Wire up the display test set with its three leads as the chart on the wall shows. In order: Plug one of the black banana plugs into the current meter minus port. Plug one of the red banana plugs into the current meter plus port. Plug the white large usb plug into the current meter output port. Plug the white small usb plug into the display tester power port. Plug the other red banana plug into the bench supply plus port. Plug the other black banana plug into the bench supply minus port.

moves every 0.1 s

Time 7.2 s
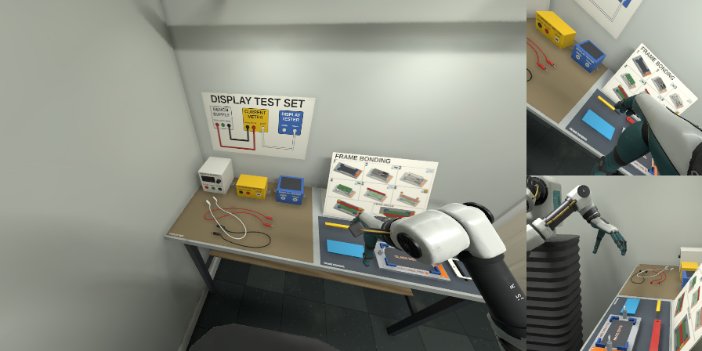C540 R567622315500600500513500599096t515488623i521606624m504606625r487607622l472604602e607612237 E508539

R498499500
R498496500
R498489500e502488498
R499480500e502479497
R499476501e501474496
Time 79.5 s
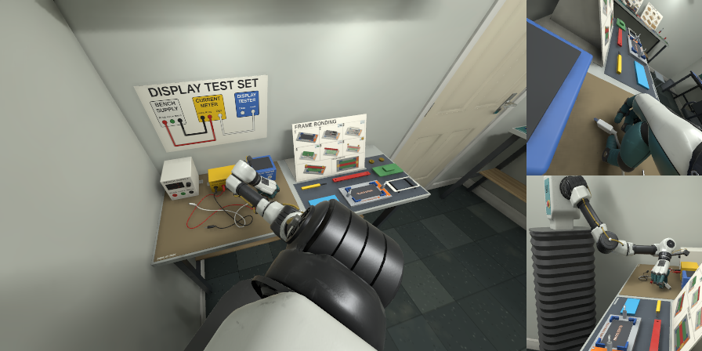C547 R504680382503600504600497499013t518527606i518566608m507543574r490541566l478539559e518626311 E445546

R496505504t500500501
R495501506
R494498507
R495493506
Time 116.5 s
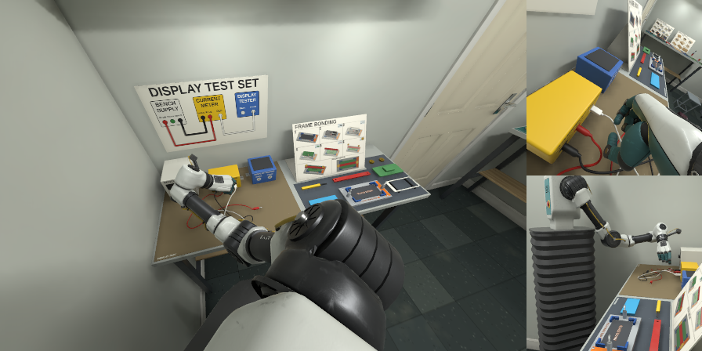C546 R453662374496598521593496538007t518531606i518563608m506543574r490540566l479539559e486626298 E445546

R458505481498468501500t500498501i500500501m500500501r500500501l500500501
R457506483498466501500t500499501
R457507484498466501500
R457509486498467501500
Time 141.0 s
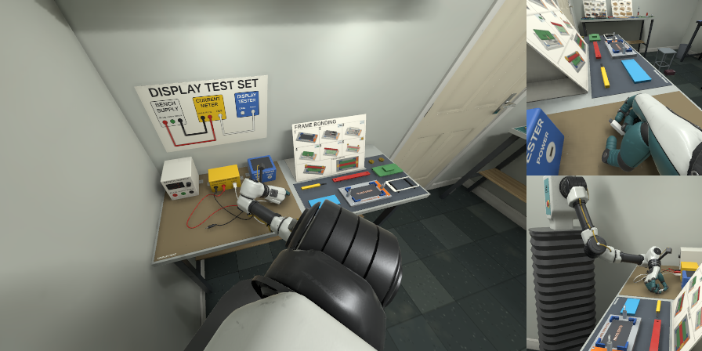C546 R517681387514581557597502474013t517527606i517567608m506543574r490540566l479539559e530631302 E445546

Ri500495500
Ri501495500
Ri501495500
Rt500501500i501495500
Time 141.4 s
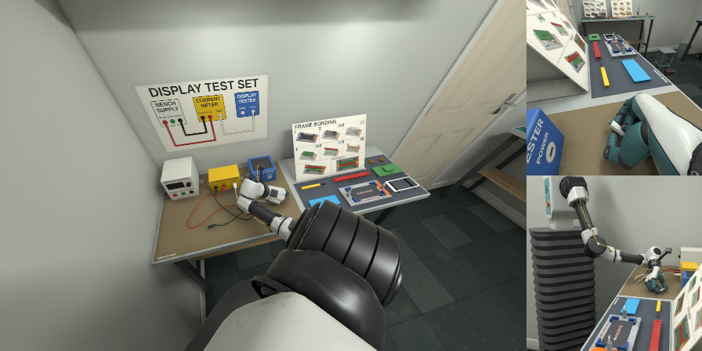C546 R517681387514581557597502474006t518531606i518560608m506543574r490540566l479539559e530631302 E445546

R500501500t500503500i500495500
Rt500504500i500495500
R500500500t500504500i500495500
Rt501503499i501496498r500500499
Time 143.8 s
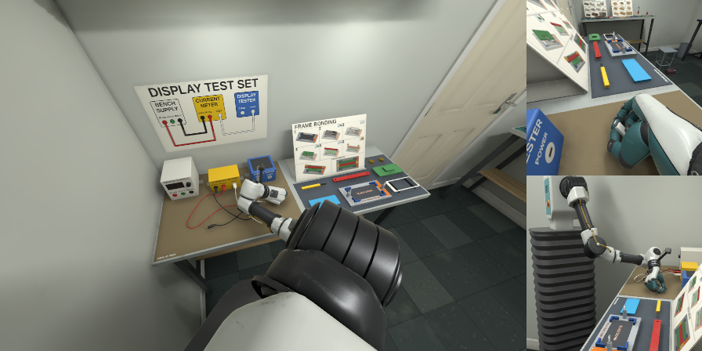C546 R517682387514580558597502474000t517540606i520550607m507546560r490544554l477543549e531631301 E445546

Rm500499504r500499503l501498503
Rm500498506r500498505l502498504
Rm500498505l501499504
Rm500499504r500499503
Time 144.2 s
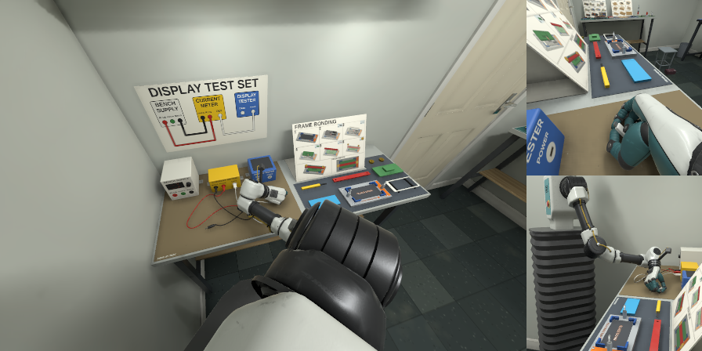C546 R517681387514580558597502474000t517539605i520551607m507544566r490542558l479541553e531631301 E445546

Rt501504498i501497498r500500502l500499502
Rt502512493i502490493
Rt503519488i504483487m500500499r500501500
Rt504520487i504483486m500501498r500501498l500501499
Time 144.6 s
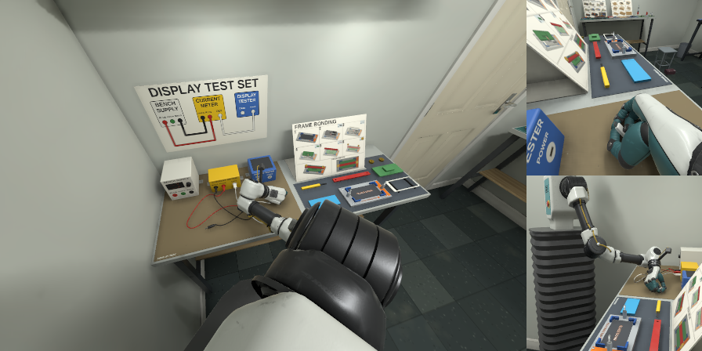C546 R517681387514581558597502474000t517540605i520550606m507544566r490542559l479540554e531631301 E445546

Ri504483487m500501498r500501497l500501498
Rm500501498
Rm500500498r500501498l500501499
Rt504520487i504482487l500501499
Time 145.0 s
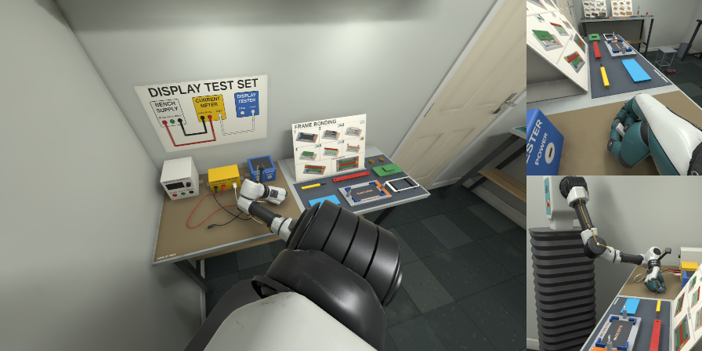C546 R517681387514581558597502474000t517541605i520550607m507545564r490543557l478541552e531631301 E445546

hold
Rt504520486
Rt504519486i504483486
Rt504518487i504484487
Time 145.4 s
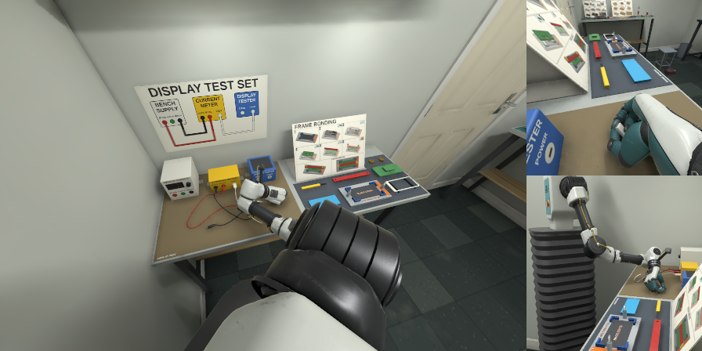C546 R517681387514581558597502474000t517541606i520550607m507545563r490543556l478542551e531631301 E445546

Rt503515489i503486489m500501498r499501498l500501498
Rt502511492i502490492m500501497
Rt502507495i502494495r500501498
Rt501501498i501499499m500501498r500501498l500501498
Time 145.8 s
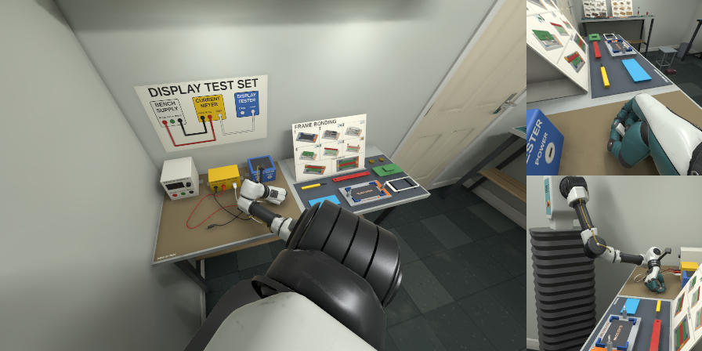C546 R517682387514580558597502474000t517540606i519550607m507546560r490544554l478543549e531631301 E445546

Rt501499499i501501500m500500501r500499500l500500501
Rm500499504r500499503l501498503
Rm500498505r500498504l501498504
Rm500499505r500499504l501498504
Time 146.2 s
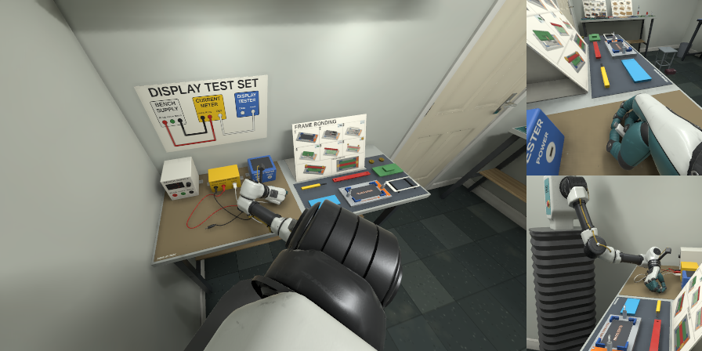C546 R517681387514580558597502474000t517539605i520552607m507544564r490542557l478541552e531631301 E445546

Rt501505497i501495497m500499504r500499503l501499503
Rt502513492i502489492
Rt502514492i502488491m500500498r500501498l500501499
Rt503518488i503484487
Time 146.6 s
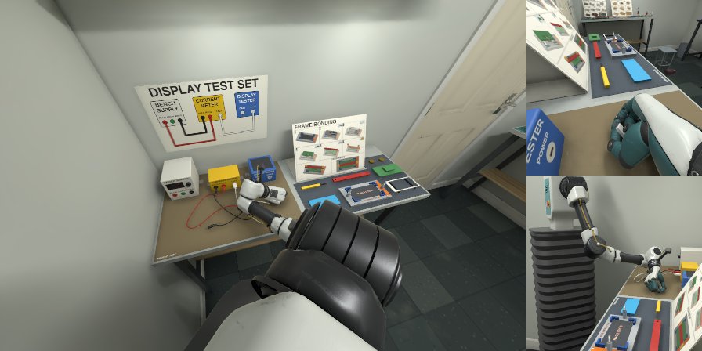C546 R517681387514581558597502474000t517541604i519550606m507544566r490542558l479541553e531631301 E445546

Rt504516490i504486489m500500499r500500499
Rt502505498i501497496m500499503r500500502l500500502
Rt501492501i499511500m500499504r500497504l501498506
Rt501487502i498516501m500500504r500499505l500499504
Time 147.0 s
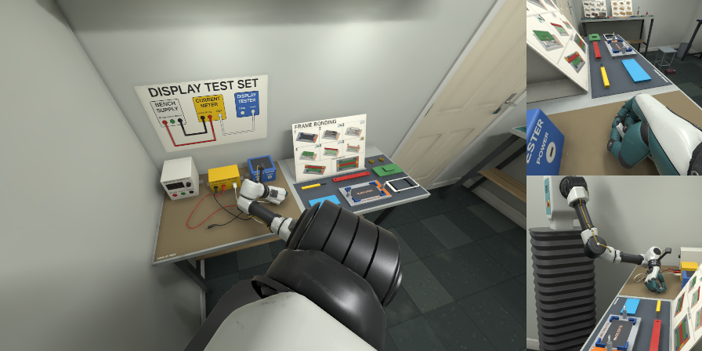C546 R517681387514581558597502474000t517538604i519556606m507543568r490541561l479539555e531631301 E445546

Rt500487504i498513502m499498505r500500505l500499503
Rt500493501m499500507r500500505l500499503
Rt500498500m500501505r500500504l500500504
Rm500502502r499500505l500500504
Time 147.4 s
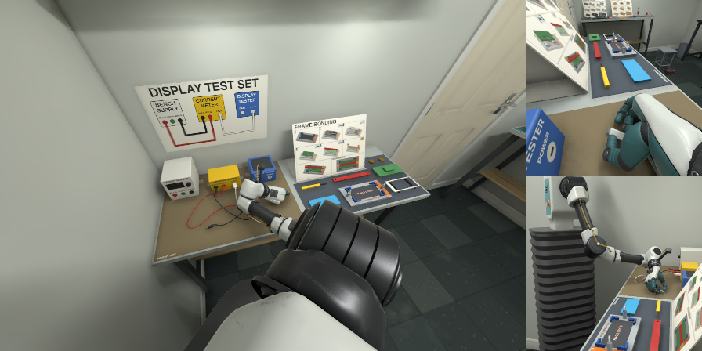C546 R517681387514581558597502474011t517528606i517566608m506543575r490540566l479539559e531631302 E445546

Rm500501500l500501504
hold
Rr500500501
hold
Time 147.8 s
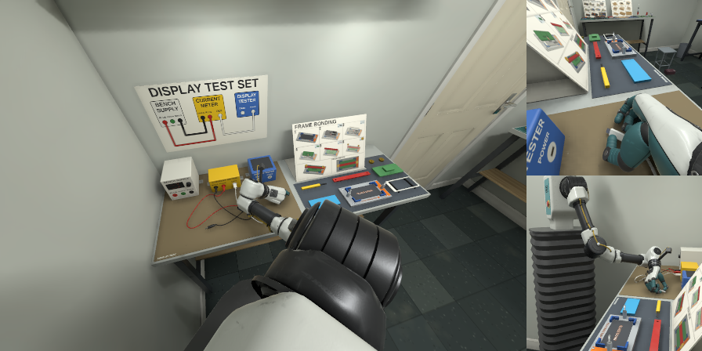C546 R517681387514581557597502474012t517528606i517566608m506544574r490540569l479539562e531631302 E445546

Rl499500500
Rr500500499
hold
Rr501500498l500500499
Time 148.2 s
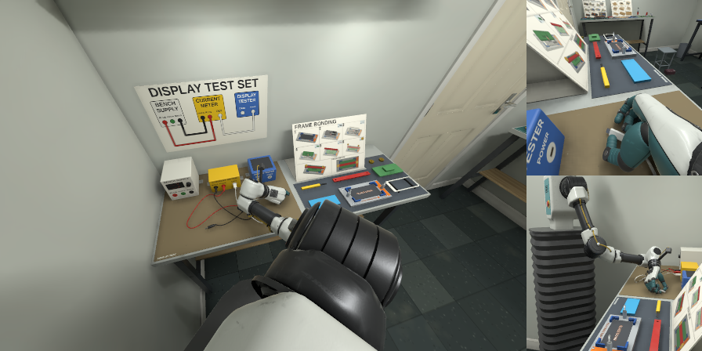C546 R517681387514581557597502474012t517528606i517566608m506544574r490540568l478539561e530631302 E445546

Rr501500498
Rr501500498
Rr500500498
Rl500500499
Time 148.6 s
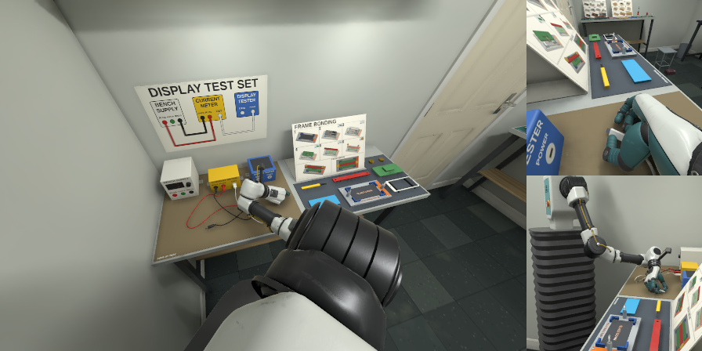C546 R517681387514581558597502474012t517528606i517566608m506544574r490540566l478539560e531631302 E445546

hold
hold
Rl501501500
hold
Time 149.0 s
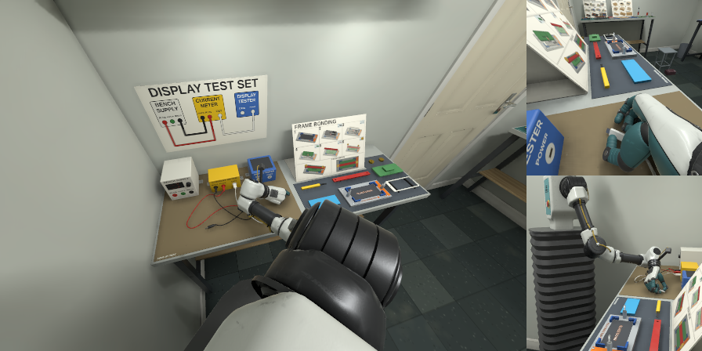C546 R517681387514581558597502474012t517528606i517566608m506544574r490540566l479539559e531631301 E445546

R498499500497501500500
R498498499493502499500
R498497499490504498500
R498497499488504497500l500499500
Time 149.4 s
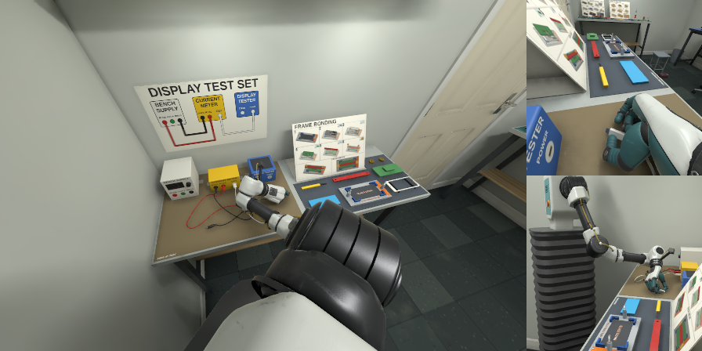C547 R517681386517585549596498471012t517528606i517566608m506544574r490540566l479540559e528631303 E445546

R498496499486505497500r500500501
R498497498485505497500
R499497498484505497500
R499497498484504498500
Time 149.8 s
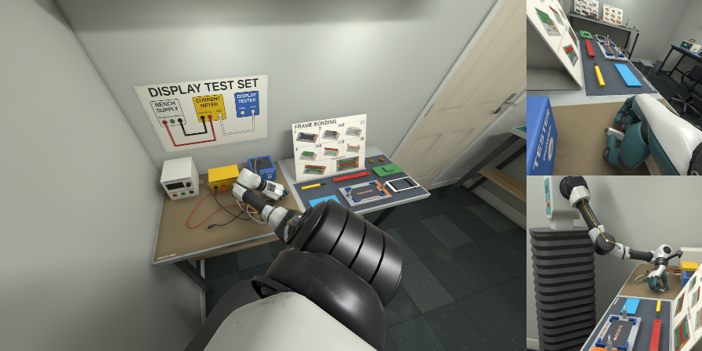C547 R517681385522593530594488467012t517528606i517566608m506544574r490540566l479539560e521628309 E445546

R499497499486504498500
R499497499488504498500
R499498498490503498500
R499498498493502498500
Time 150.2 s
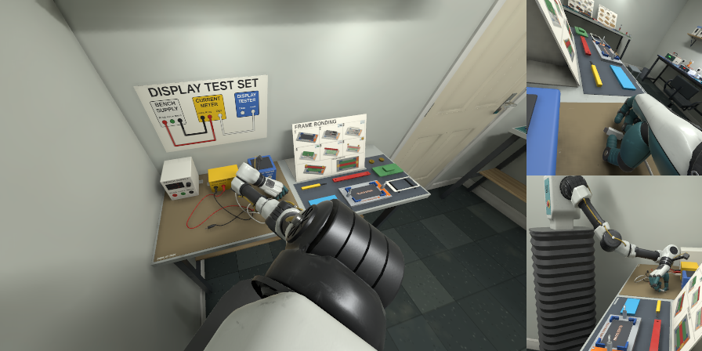C547 R517681384526596515592481465012t517528606i517566608m506544574r490540566l479539560e514624314 E445546

R499498498496501499500
hold
hold
hold
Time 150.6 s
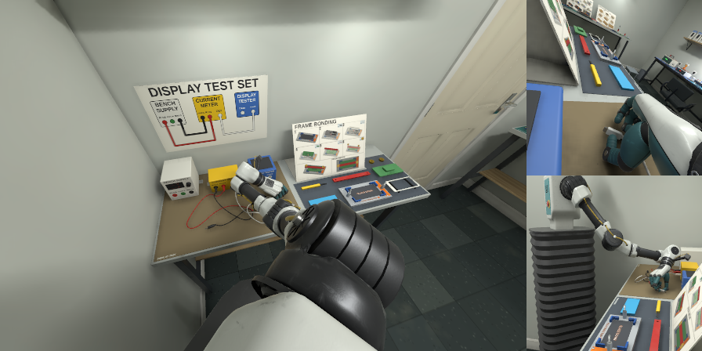C547 R517681384526596512591479465012t518528606i517566608m506544574r490540566l479539560e512623315 E445546

hold
R499498500503499500500t500498500i500502500
R498497501507498499500
R497497501510496499500i500501500
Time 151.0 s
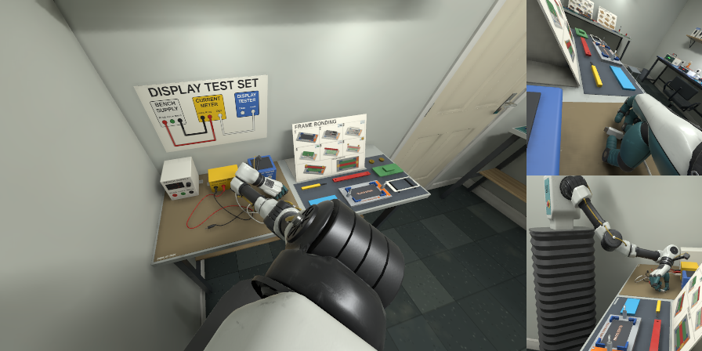C547 R516681385527595518592481466014t518527606i517568608m506544574r490540566l479539560e513624314 E445546

R496497501512495500500
R496498502513495500500
R496499502514495500500
R496500502512495500500
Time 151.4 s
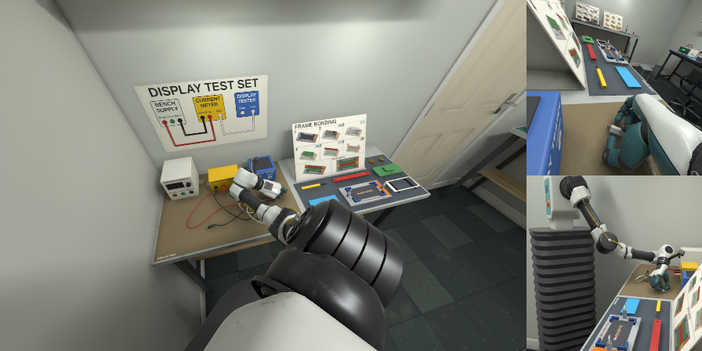C547 R515680387525590535594486469014t518526606i517568608m506544574r490540566l479539560e516627310 E445546

R497500500510496499500
hold
R499499499503499500500
R499498500
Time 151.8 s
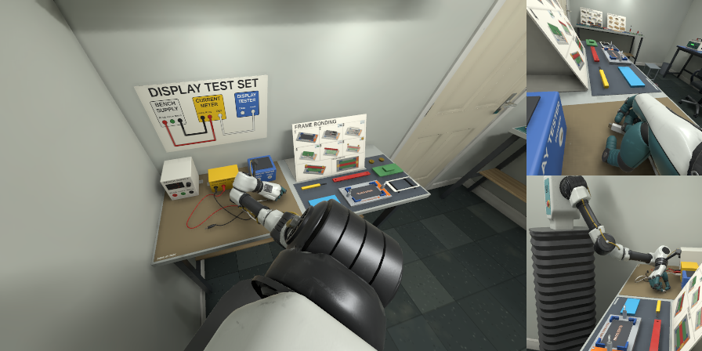C547 R514681387524588542595488471014t518526606i517568608m506544574r490540566l479539560e518629307 E445546

hold
hold
R500499499
R500500499
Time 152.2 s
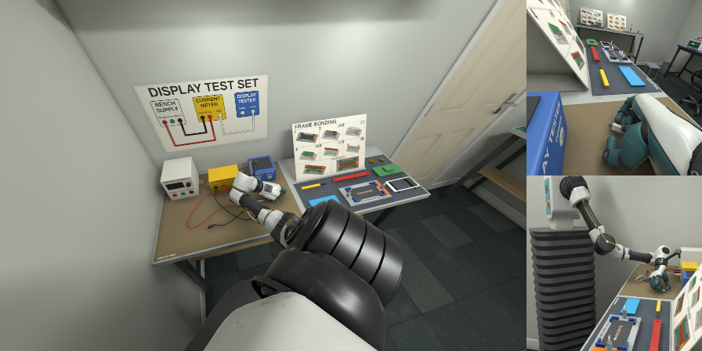C547 R514681387524588542595488471014t518526606i517568608m506544574r490540566l479539560e518629307 E445546

R500501499
R500501499
R501500499
R503500499501501500500m500500501
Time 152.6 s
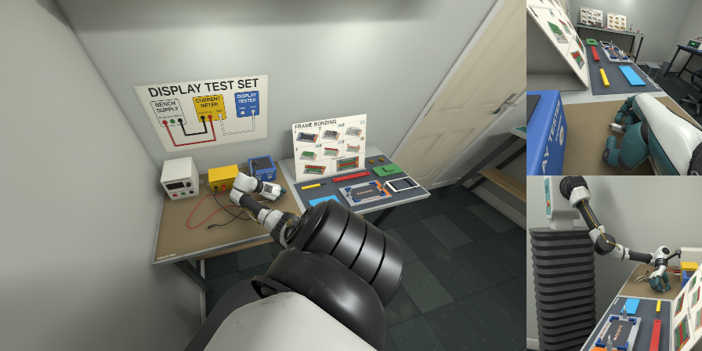C546 R514681387524588542595488471014t518526606i517568608m506544574r490540566l479539560e518629307 E445546

R504499498502503501500
R504499498502504501500
R503499498502503501500
R502499499503503500500
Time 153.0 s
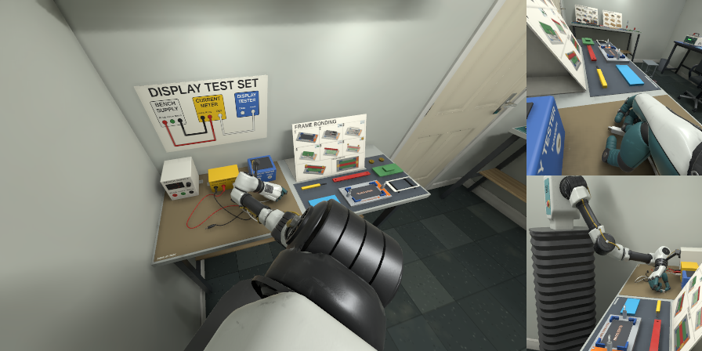C546 R515681387525587543594490467014t518526606i517568608m506543574r490540566l479539560e519629307 E445546

hold
R501499499m500500502
hold
hold
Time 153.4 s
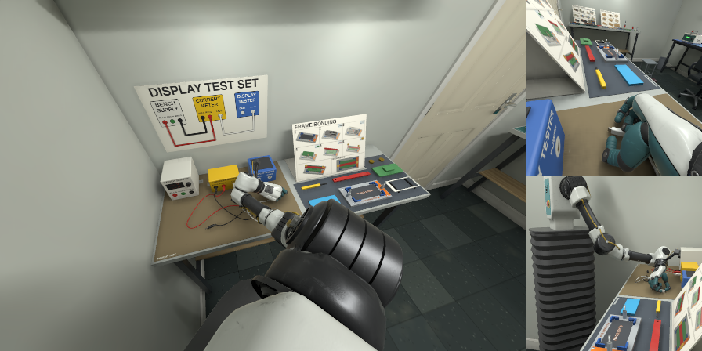C546 R516681387525586544593490465014t518526606i517568608m506543574r490540566l479539560e519629307 E445546

hold
R499497499502498498500t500505500i500495500m500500501
R498495499504497496500
R497494500507495493500i501495500
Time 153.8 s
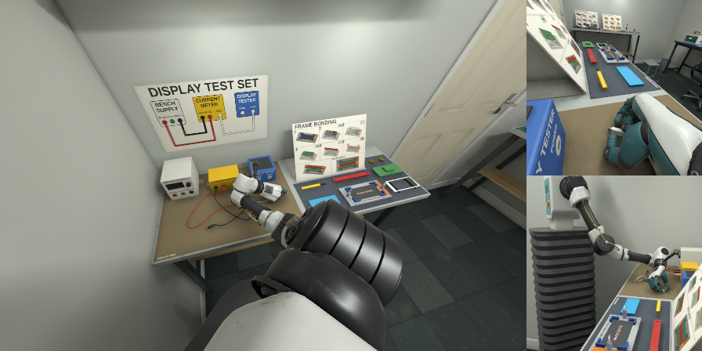C547 R515680387527584547594488467008t518530606i518563608m506543575r490540566l479539560e519629306 E445546

R496493500509494491500t500502500
R496495500510493489500i500498500
R496495500510493489500t500502500
R496497500509494490500t500501499i500496498m500501499r500500499
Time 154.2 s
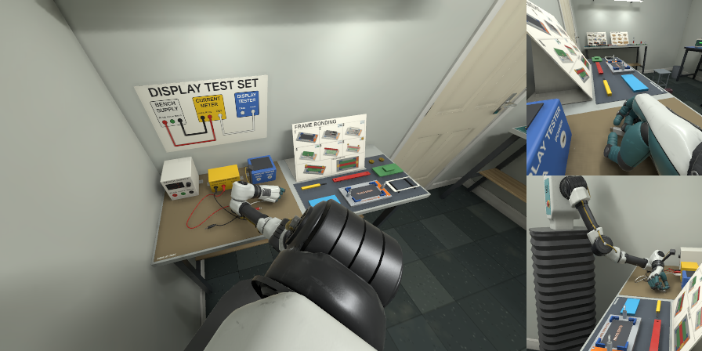C546 R514679388533574559594480473004t518533606i518561608m506543575r490540566l479539560e517631303 E445546

R497498500507495492500t500501500i500499500m500501500r499500500
hold
R499498499502499498500
Ri500501500
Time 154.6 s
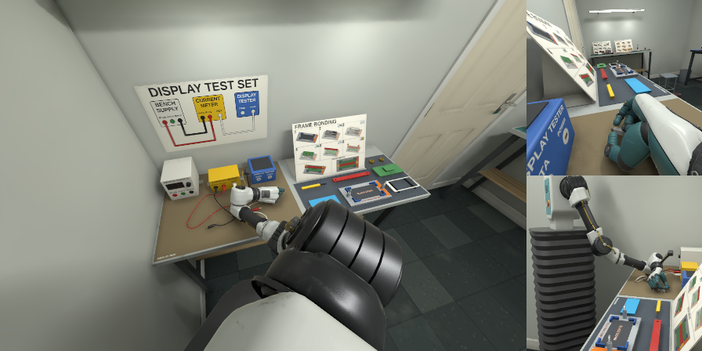C546 R514678389535569564594476475004t518533606i518560608m506544574r489540566l479539559e515632301 E445546

Rr501500500
hold
R500499500499500501500
R499500500498501501500
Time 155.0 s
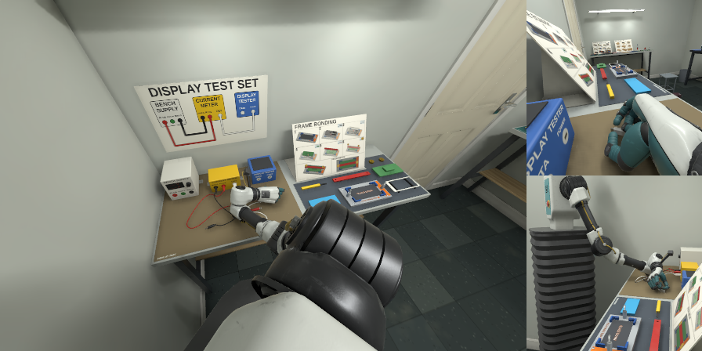C546 R514678389535569563594476475004t518533606i518561608m506544575r490540566l479539559e515632301 E445546

R499501500496501501500
R499501499496501501500
R501501498496501501500
hold
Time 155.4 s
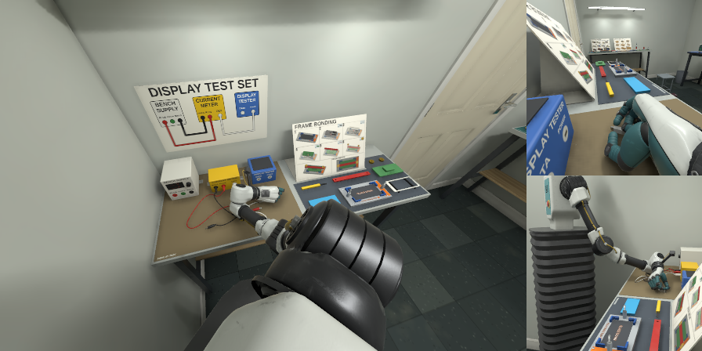C546 R514679389535573560594476475004t518533606i518561608m506544575r490540566l479539559e515632302 E445546

R502500498
R502499498r499500500
R503499498
R503500498
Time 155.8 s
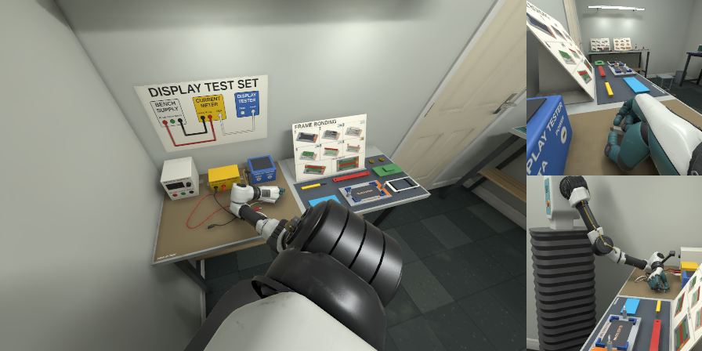C546 R515679388535573559594476475004t518533606i518561607m506544575r490540566l479539559e515632302 E445546

R503500498
R503500498
hold
Ri499500501
